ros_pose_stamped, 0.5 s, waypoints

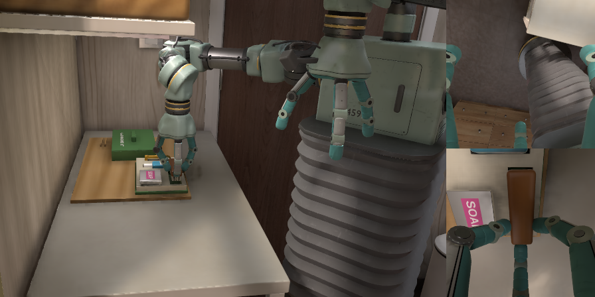R 326 -401 70, -2 -3 -100, -28 96 -2, 29, tips 0 -21 146, 21 12 146, -19 11 146. L 451 26 294, 0 0 -100, 0 -100 0, 142, tips 0 82 147, 71 -41 147, -71 -41 147. Base. Camera 1067 247 488, -78 -53 -34, -58 81 6
right_pose: {position: {x: 0.3259, y: -0.4008, z: 0.0695}, orientation: {x: 0.143, y: -0.990, z: 0.011, w: 0.012}}
right_gripper: {position: 0.0291}
right_thumb: {thumb_x: 0.0000, thumb_y: -0.0211, thumb_z: 0.1463}
right_index: {index_x: 0.0210, index_y: 0.0122, index_z: 0.1462}
right_middle: {middle_x: -0.0191, middle_y: 0.0113, middle_z: 0.1457}
left_pose: {position: {x: 0.4515, y: 0.0257, z: 0.2940}, orientation: {x: -1.000, y: 0.000, z: 0.001, w: 0.001}}
left_gripper: {position: 0.1421}
left_thumb: {thumb_x: 0.0000, thumb_y: 0.0820, thumb_z: 0.1466}
left_index: {index_x: 0.0711, index_y: -0.0411, index_z: 0.1465}
left_middle: {middle_x: -0.0711, middle_y: -0.0410, middle_z: 0.1465}
base: {forward: 0.0000, left: 0.0000, turn_left: 0.000}

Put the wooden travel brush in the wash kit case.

right_pose: {position: {x: 0.3267, y: -0.4024, z: 0.0554}, orientation: {x: 0.140, y: -0.990, z: 0.019, w: 0.020}}
right_gripper: {position: 0.0144}
right_thumb: {thumb_x: 0.0000, thumb_y: -0.0138, thumb_z: 0.1433}
right_index: {index_x: 0.0118, index_y: 0.0055, index_z: 0.1422}
right_middle: {middle_x: -0.0116, middle_y: 0.0071, middle_z: 0.1428}
left_pose: {position: {x: 0.4515, y: 0.0257, z: 0.2938}, orientation: {x: -1.000, y: 0.000, z: 0.001, w: 0.000}}
base: {forward: 0.0000, left: -0.0001, turn_left: 0.000}
